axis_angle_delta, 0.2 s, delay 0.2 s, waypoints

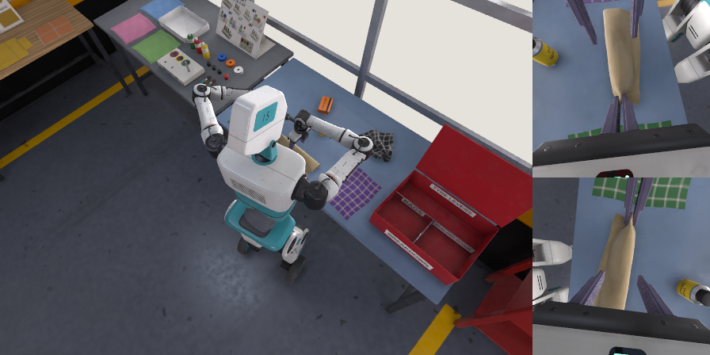R 389 32 77, 3 13 -99, 97 -23 0, 76. L 426 172 41, -9 -41 -90, -97 23 0, 6. Base. Camera -461 -442 1489, 37 32 -87, 53 -84 -8

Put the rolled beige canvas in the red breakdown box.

right position: 0.0 0.0 0.0; rotation: -0.96 0.26 0.07 0.8
left position: -0.2 -0.1 1.8; rotation: 0.21 -0.87 -0.45 0.1
base: 0.0 0.0 0.0
